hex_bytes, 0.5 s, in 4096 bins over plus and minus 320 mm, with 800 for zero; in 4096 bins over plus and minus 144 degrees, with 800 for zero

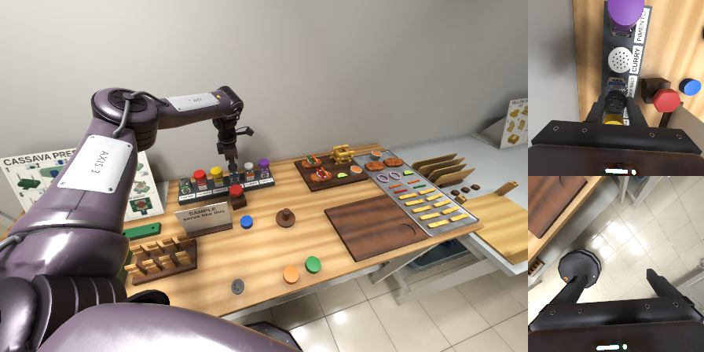R 580 350 32, 0 100 0, 94 0 -34, 110. L -136 495 567, 0 100 0, 27 0 -96, 38. Base. Head 20 44. Camera 619, 0 70 71, 100 0 0

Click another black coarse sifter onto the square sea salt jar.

7FD801800800800800000801803859800800800D08800800800800800
